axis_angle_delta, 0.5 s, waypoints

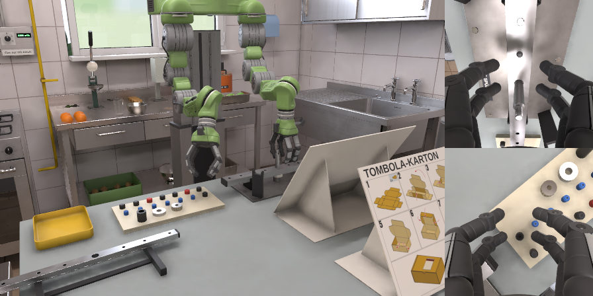R 545 -377 110, 34 -34 -87, -70 -71 0, 35, tips 18 -26 146, 18 26 146, -18 25 146, -18 -25 146. L 568 -32 99, 0 0 -100, 99 -12 0, 52, tips 18 34 146, 18 -34 147, -18 -34 147, -18 33 147. Base. Camera 1503 -952 554, -79 54 -31, 57 82 -1

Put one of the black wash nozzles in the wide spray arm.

right position: -0.7 0.9 -5.7; rotation: -0.40 -0.92 0.00 0.9; gripper: 3.6; thumb: 0.0 0.0 0.0; index: 0.0 0.1 0.0; middle: 0.0 0.1 0.0; ring: 0.0 -0.1 0.0
left position: -0.9 10.4 4.2; rotation: 0.45 -0.08 -0.89 12.9; gripper: 5.8; thumb: 0.0 0.3 0.0; index: 0.0 -0.3 0.0; middle: 0.0 -0.3 0.0; ring: 0.0 0.4 0.0
base: 0.0 0.0 0.0
